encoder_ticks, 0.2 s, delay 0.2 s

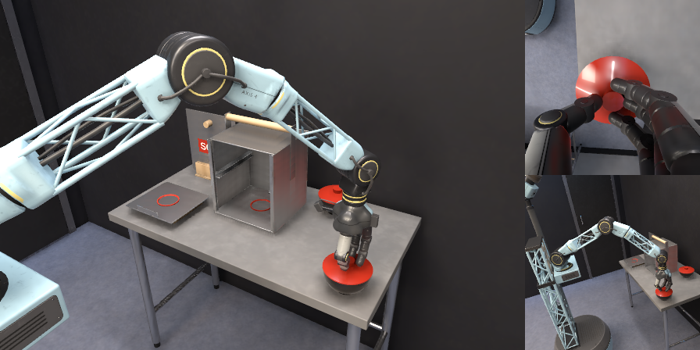R joints 29 60 -4 72 4 49 -35, 763 -429 846, -1 0 -100, 100 2 -1, 31, tips 0 -28 175, 30 5 176, 0 27 178, -30 5 176. Torso joints 542. Base. Camera -97 -707 1561, 75 47 -46, 52 -85 -2
2382,2729,2008,2866,2093,2604,1654,31,0,-28,175,30,5,176,0,27,178,-30,5,176,542,0,0,2048

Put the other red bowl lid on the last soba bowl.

2382,2727,2008,2866,2092,2606,1654,33,0,-29,175,30,6,176,0,28,178,-30,6,176,542,0,0,2048
